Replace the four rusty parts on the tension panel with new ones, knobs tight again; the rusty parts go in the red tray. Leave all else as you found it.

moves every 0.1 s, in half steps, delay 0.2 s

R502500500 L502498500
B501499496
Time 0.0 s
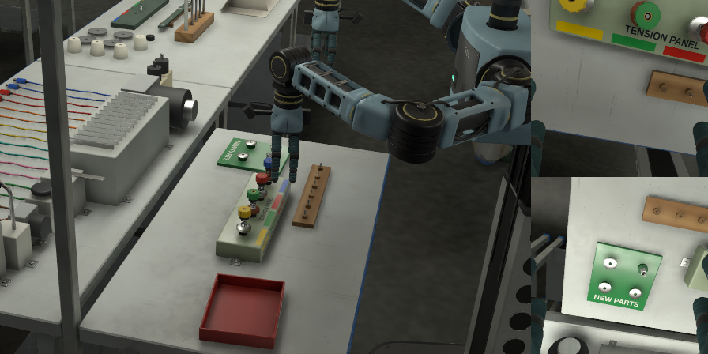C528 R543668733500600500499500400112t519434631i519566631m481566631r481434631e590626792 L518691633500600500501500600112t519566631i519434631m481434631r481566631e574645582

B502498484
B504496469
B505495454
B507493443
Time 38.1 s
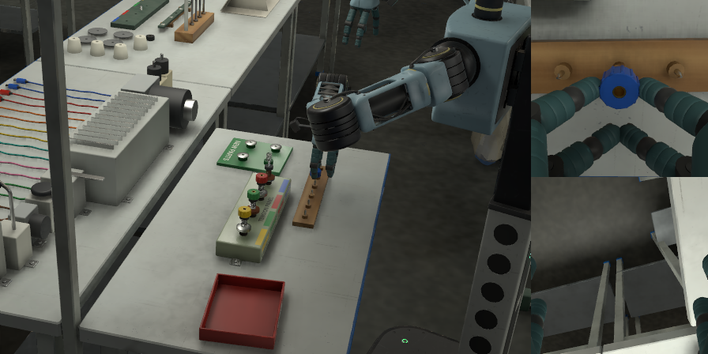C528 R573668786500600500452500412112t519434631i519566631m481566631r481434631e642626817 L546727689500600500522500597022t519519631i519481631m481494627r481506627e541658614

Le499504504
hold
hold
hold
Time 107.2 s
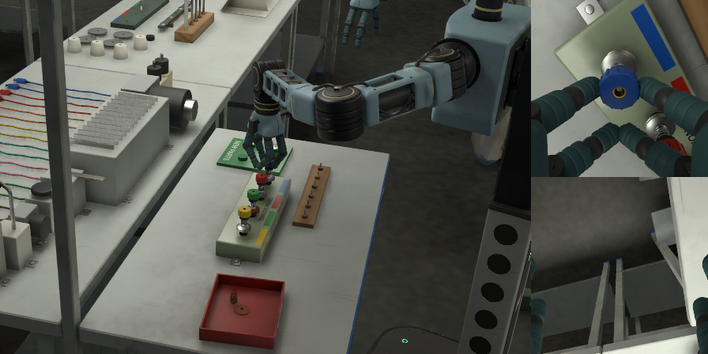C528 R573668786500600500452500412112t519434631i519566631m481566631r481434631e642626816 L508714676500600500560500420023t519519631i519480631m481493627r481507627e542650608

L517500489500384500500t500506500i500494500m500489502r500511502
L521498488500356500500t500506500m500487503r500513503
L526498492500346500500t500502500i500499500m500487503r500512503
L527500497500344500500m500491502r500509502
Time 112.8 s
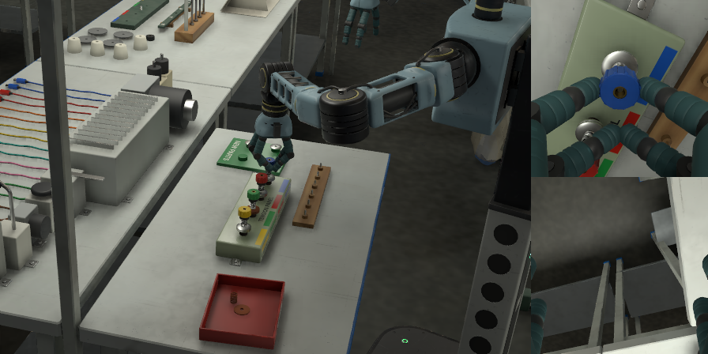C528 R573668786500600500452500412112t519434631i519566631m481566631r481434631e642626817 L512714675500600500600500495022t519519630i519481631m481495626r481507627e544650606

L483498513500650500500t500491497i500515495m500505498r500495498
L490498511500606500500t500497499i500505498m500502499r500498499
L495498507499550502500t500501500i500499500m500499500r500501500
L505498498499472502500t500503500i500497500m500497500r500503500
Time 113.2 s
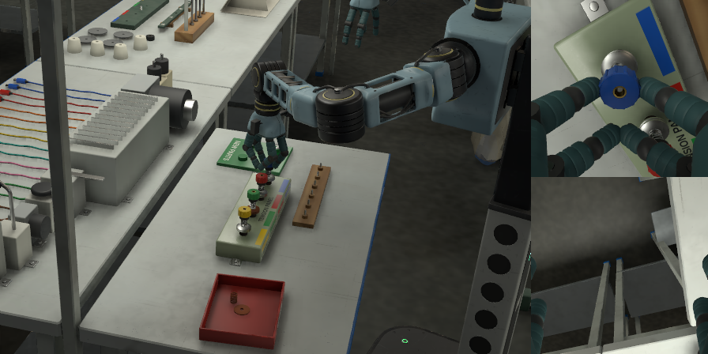C528 R573668786500600500452500412112t519434631i519566631m481566631r481434631e642626816 L508714676500600500564500423022t519519630i519481631m481495627r481507627e543651608

L514498490500408500500t500505500i500495500m500495500r500505500e505494491
L522498486500368500500e510492484
L525500490502350501500t500502500i500498500m500495501r500505501
L525498494500346500500t500499500m500490502r500508502
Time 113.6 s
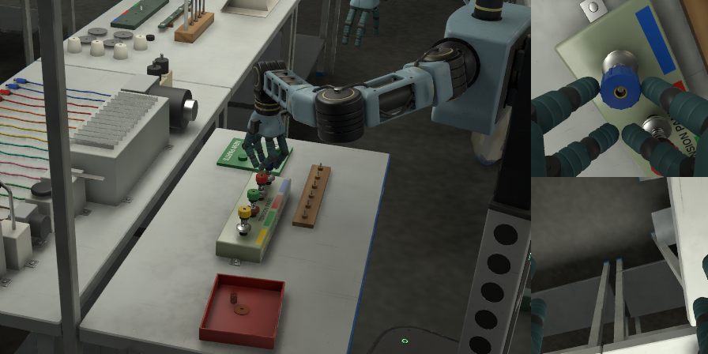C528 R573668786500600500452500412112t519434631i519566631m481566631r481434631e642626817 L510714676500600500586500448031t519524631i519477631m481491627r481511627e543650607

L526500498500344500500t500499500m500489503r500510503
L526498505500342500500m500490503r500509503
L524500510500342500500t500501500i500499500m500493502r500507502
L522500516500342500500
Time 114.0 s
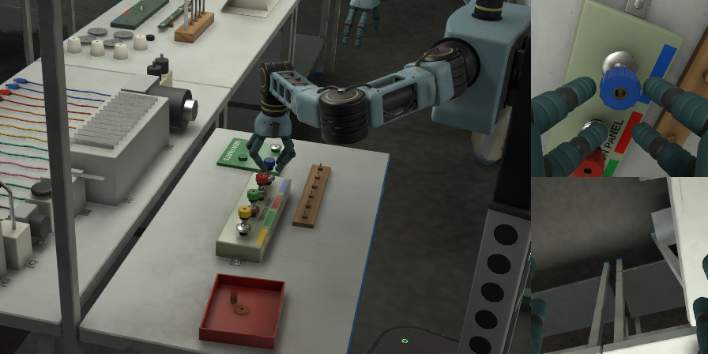C528 R573668786500600500452500412112t519434631i519566631m481566631r481434631e642626817 L514714675500600500594500534032t519524631i519476631m481481629r481520629e545650605

L517500519500344500500m500497501
L514498522500344500500e488500517
L509498524500344500500r500501501e487504519
L502498524500344500500e486506521
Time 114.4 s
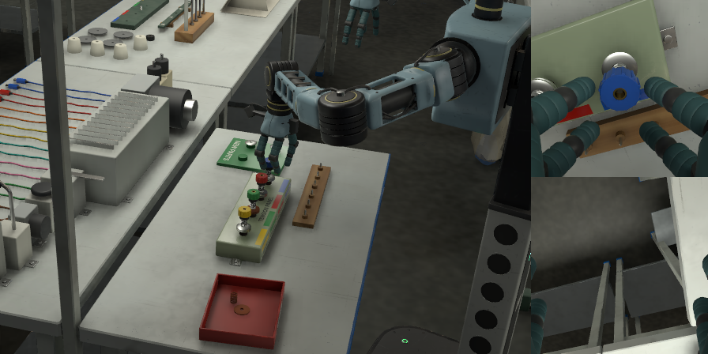C528 R573668786500600500452500412112t519434631i519566631m481566631r481434631e642626817 L516714678500600500532500595033t519525631i519475631m481476631r481524630e544651607

L496498524500342500500e486506521
L490498522500342500500e486506523
L487500519499342502500e489510519
L484500516499344502500e488508521
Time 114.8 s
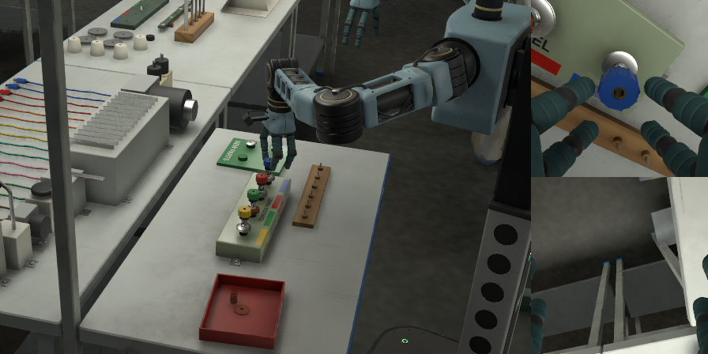C528 R573668786500600500452500412112t519434631i519566631m481566631r481434631e642626817 L516714682500600500446500584033t519525631i519475631m481476631r481525631e542652610

L480498510500344500500e492510516
L479498505500344500500e494508513
L477498498500344500500e497510508
L479500495500344500500e499506504
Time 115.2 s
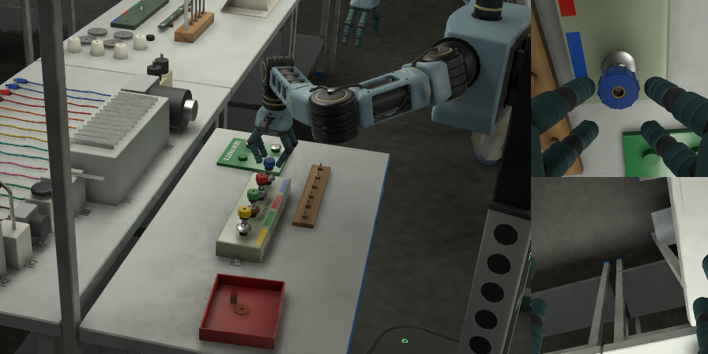C528 R573668786500600500452500412112t519434631i519566631m481566631r481434631e642626817 L512714684500600500401500510033t519525631i519475631m481476631r481525631e540653613

L481500489500344500500e500502500
L484500484500344500500
L486498478499344502500t500495500i500505500m500505500r500494499
L491498476499342502500t500490500i500510500
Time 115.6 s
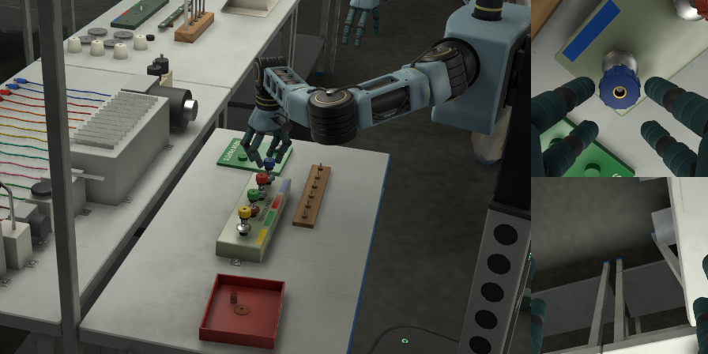C528 R573668786500600500452500412112t519434631i519566631m481566631r481434631e642626817 L509714683500600500430500429033t519525631i519475631m481476631r481525631e540654613

L496498475500350500500t500494500i500506500r500495500
L500498483500392500500t500501500i500501500m500505500r500496500
Li500499500m500505500r500496500
Lt500497499i500505499m500503499r500497499
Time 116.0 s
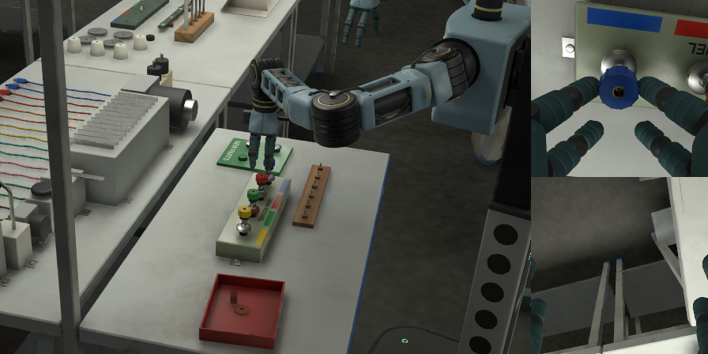C528 R573668786500600500452500412112t519434631i519566631m481566631r481434631e642626817 L507714679500600500505500400025t519520631i519479631m481481631r481519631e542654611

Lt500491498i500513496m500509497r500491497
Lt500486496i500520493m500514494r500485494
Lt500486495i500521492m500515493r500484493
L503498503500526500500t500486495i500521492m500511495
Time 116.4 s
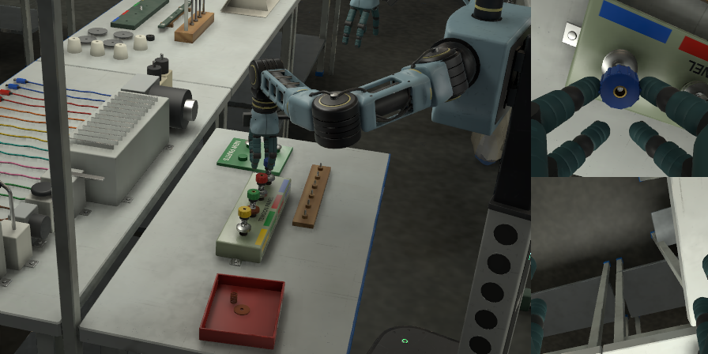C528 R573668786500600500452500412112t519434631i519566631m481566631r481434631e642626816 L507714679500600500514500401023t519519631i519481631m481489629r481511629e542654610

L502498511500574500500r500494497
L506500519500618500500
L509500522500644500500
L516498520500654500500e491496514
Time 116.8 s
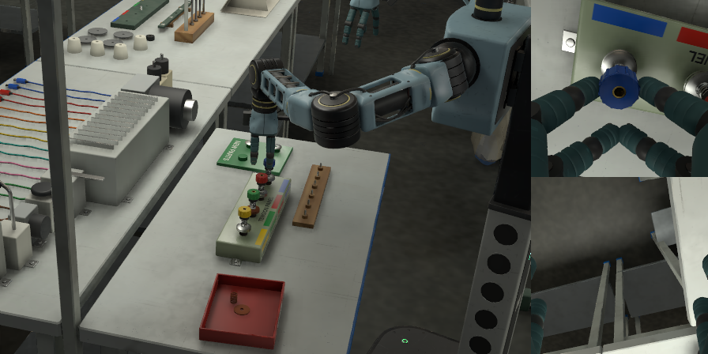C528 R573668786500600500452500412112t519434631i519566631m481566631r481434631e642626816 L507714680500600500491500400022t519519630i519481631m481494627r481506626e542655611

L519498517500656500500e492492512
L523498514500656500500
L526500509500656500500
L527500503500656500500
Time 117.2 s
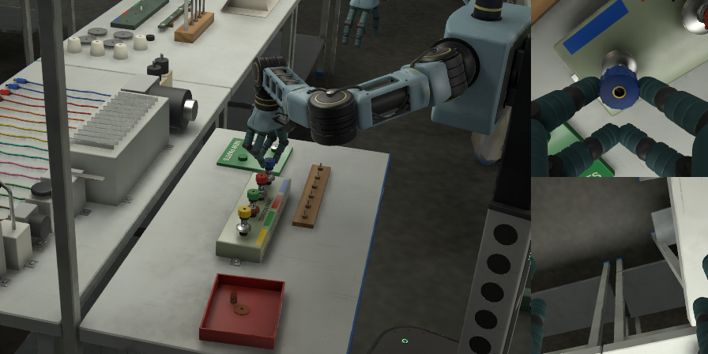C528 R573668786500600500452500412112t519434631i519566631m481566631r481434631e642626817 L510714684500600500412500452022t519519630i519481631m481494627r481506626e540654613

L529500497500658500500
L526498492500656500500
L524498487500656500500
L521500482500656500500
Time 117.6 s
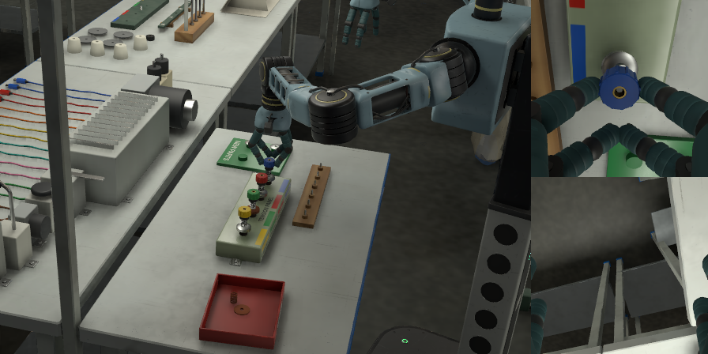C528 R573668786500600500452500412112t519434631i519566631m481566631r481434631e642626817 L514714684500600500408500538022t519519630i519481631m481494627r481506626e541654612

L516500478500656500500
L510500476500656500500
L505500474500656500500e510486482
L501500473500658500500
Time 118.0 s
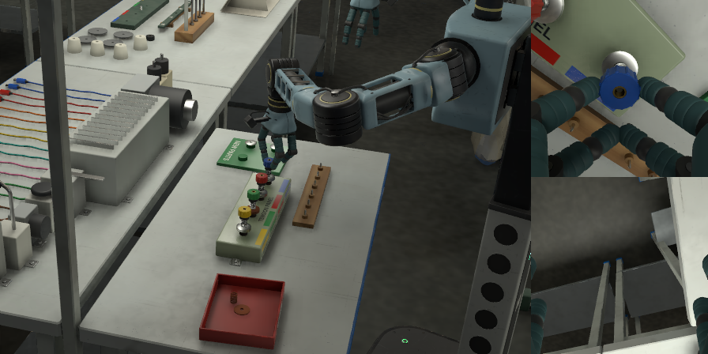C528 R573668786500600500452500412112t519434631i519566631m481566631r481434631e642626817 L517714681500600500472500596022t519519630i519481631m481494627r481506626e543653609

L494498475500658500500
L489500477500658500500
L484500480500656500500
L482500485500656500500
